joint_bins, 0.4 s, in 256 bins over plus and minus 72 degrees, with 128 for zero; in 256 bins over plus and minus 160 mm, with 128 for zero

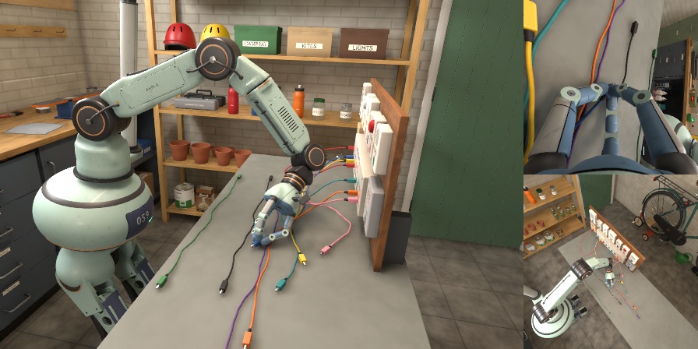R joints -5 51 84 135 -77 27, 470 -132 24, -35 -71 -61, -91 10 40, 4, tips 0 -12 146, 3 2 145, -12 8 146. Torso joints 291. Base. Camera 621 -855 477, -19 91 -36, 98 22 3

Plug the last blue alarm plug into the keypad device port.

122 116 135 125 126 123 0 128 127 129 132 130 131 126 129 129 128 128 128 128
